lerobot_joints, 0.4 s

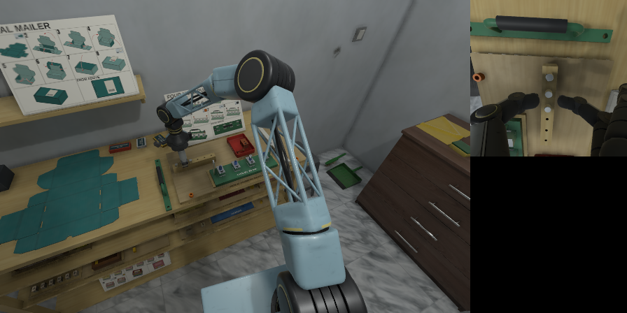R joints 6 53 39 86 -37 56 35, 776 249 883, -2 1 -100, 99 15 -2, 30, tips 0 -28 158, 30 125 157, 0 25 160, -30 124 158. Torso joints 483. Camera 18 183 1636, 68 -18 -71, -25 -97 0
{"j1.pos": 5.6, "j2.pos": 53.2, "j3.pos": 39.3, "j4.pos": 85.6, "j5.pos": -36.9, "j6.pos": 55.7, "j7.pos": 35.4, "grip.pos": 20, "thumb_x.pos": 0.0, "thumb_y.pos": -27.9, "thumb_z.pos": 158.3, "index_x.pos": 30.3, "index_y.pos": 125.0, "index_z.pos": 156.6, "middle_x.pos": 0.0, "middle_y.pos": 25.3, "middle_z.pos": 160.1, "ring_x.pos": -30.3, "ring_y.pos": 123.5, "ring_z.pos": 158.1, "t1.pos": 482.5}

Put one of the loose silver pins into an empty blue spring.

{"j1.pos": 5.2, "j2.pos": 54.3, "j3.pos": 38.4, "j4.pos": 85.5, "j5.pos": -37.3, "j6.pos": 54.5, "j7.pos": 35.5, "grip.pos": 11, "thumb_x.pos": 0.0, "thumb_y.pos": -21.7, "thumb_z.pos": 158.3, "index_x.pos": 30.3, "index_y.pos": 124.5, "index_z.pos": 156.2, "middle_x.pos": 0.0, "middle_y.pos": 16.7, "middle_z.pos": 160.1, "ring_x.pos": -30.3, "ring_y.pos": 125.2, "ring_z.pos": 157.0, "t1.pos": 482.5}
